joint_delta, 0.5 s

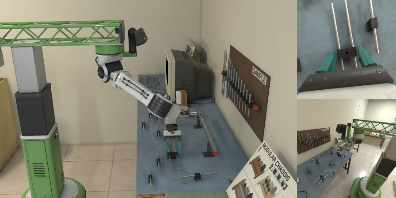R joints 50 77 -122 110 -125 91 159, 660 -68 33, 1 -44 -90, -100 -4 1, 65. Torso joints 474. Base. Camera 540 -1680 978, -1 93 -36, 100 0 -2

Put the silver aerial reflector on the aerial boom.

R503511509513510508501480
